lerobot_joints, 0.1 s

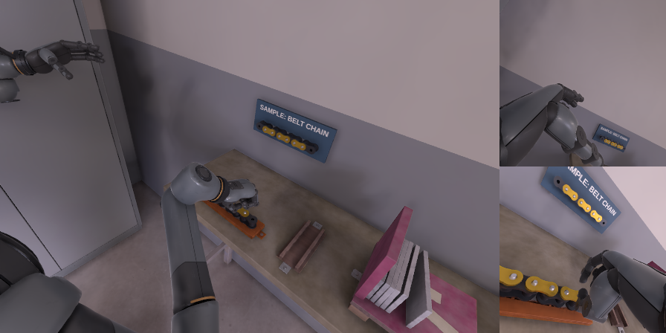R joints -4 46 -14 124 -8 -89 75, 506 -401 67, 18 -20 -96, 65 -71 27, 1, tips 17 34 107, 25 59 109, 6 44 74, -13 40 66. L joints 46 73 -47 97 8 27 139, 628 126 365, -3 -98 -19, -92 10 -39, 96, tips 17 13 122, 29 -106 123, 6 -107 125, -18 -107 121. Torso joints 647. Base. Camera 33 -461 568, 80 10 -60, 20 -97 10
{"right_j1.pos": -3.5, "right_j2.pos": 45.5, "right_j3.pos": -14.1, "right_j4.pos": 123.7, "right_j5.pos": -7.8, "right_j6.pos": -89.1, "right_j7.pos": 74.7, "right_grip.pos": 1, "right_thumb_x.pos": 17.4, "right_thumb_y.pos": 33.6, "right_thumb_z.pos": 107.5, "right_index_x.pos": 25.1, "right_index_y.pos": 59.5, "right_index_z.pos": 109.1, "right_middle_x.pos": 5.6, "right_middle_y.pos": 43.5, "right_middle_z.pos": 74.4, "right_ring_x.pos": -13.1, "right_ring_y.pos": 40.5, "right_ring_z.pos": 65.9, "left_j1.pos": 45.7, "left_j2.pos": 72.8, "left_j3.pos": -47.5, "left_j4.pos": 97.4, "left_j5.pos": 8.3, "left_j6.pos": 27.2, "left_j7.pos": 138.9, "left_grip.pos": 100, "left_thumb_x.pos": 16.8, "left_thumb_y.pos": 12.6, "left_thumb_z.pos": 122.0, "left_index_x.pos": 29.1, "left_index_y.pos": -106.0, "left_index_z.pos": 123.5, "left_middle_x.pos": 5.6, "left_middle_y.pos": -106.9, "left_middle_z.pos": 124.6, "left_ring_x.pos": -18.0, "left_ring_y.pos": -107.0, "left_ring_z.pos": 121.0, "t1.pos": 647.4, "forward.pos": 0.0, "left.pos": 0.0, "turn_left.pos": 0.0}

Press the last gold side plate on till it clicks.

{"right_j1.pos": -9.6, "right_j2.pos": 49.4, "right_j3.pos": -11.0, "right_j4.pos": 128.7, "right_j5.pos": -7.1, "right_j6.pos": -82.4, "right_j7.pos": 73.1, "right_grip.pos": 24, "right_thumb_x.pos": 17.3, "right_thumb_y.pos": 17.9, "right_thumb_z.pos": 108.4, "right_index_x.pos": 26.6, "right_index_y.pos": 75.6, "right_index_z.pos": 109.0, "right_middle_x.pos": 5.6, "right_middle_y.pos": 43.7, "right_middle_z.pos": 74.7, "right_ring_x.pos": -13.3, "right_ring_y.pos": 40.6, "right_ring_z.pos": 66.1, "left_j1.pos": 45.8, "left_j2.pos": 72.8, "left_j3.pos": -47.6, "left_j4.pos": 97.4, "left_j5.pos": 8.2, "left_j6.pos": 27.1, "left_j7.pos": 139.0, "left_grip.pos": 100, "left_thumb_x.pos": 16.8, "left_thumb_y.pos": 12.6, "left_thumb_z.pos": 122.0, "left_index_x.pos": 29.1, "left_index_y.pos": -105.9, "left_index_z.pos": 123.5, "left_middle_x.pos": 5.6, "left_middle_y.pos": -106.9, "left_middle_z.pos": 124.6, "left_ring_x.pos": -18.0, "left_ring_y.pos": -107.0, "left_ring_z.pos": 121.0, "t1.pos": 646.7, "forward.pos": -0.1, "left.pos": 0.0, "turn_left.pos": 0.0}
